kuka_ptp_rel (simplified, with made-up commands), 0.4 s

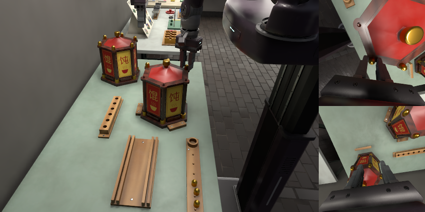R joints 21 32 33 80 0 34 -19, 462 -345 326, 1 0 -100, 3 100 0, 49. L joints -60 41 41 80 1 18 -63, 255 -143 218, 0 0 -100, 85 -52 0, 27. Torso joints 979. Base. Camera 324 734 646, 4 -80 -59, -100 -6 1

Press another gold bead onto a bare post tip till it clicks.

L: PTP_REL {A1 -0.04, A2 -0.77, A3 -0.12, A4 0.49, A5 0.02, A6 0.37, A7 0.01}
L: GRIP(31.8)
